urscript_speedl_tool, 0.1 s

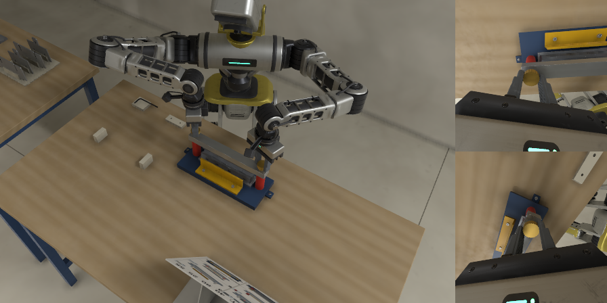R -94 975 903, 0 100 0, -5 0 100, 30. L 123 976 760, 0 100 0, -64 0 77, 30. Base. Camera 1119, 1 77 64, 100 -1 0

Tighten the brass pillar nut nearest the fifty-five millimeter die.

speedl(in_tool([0.000, 0.000, 0.000, 0.00, 0.00, 0.00]), a=5) # right
rq_move(151) # right
speedl(in_tool([0.000, 0.000, 0.000, 0.00, 0.00, 0.00]), a=5) # left
rq_move(151) # left
set_base([0.000, 0.000, 0.00])
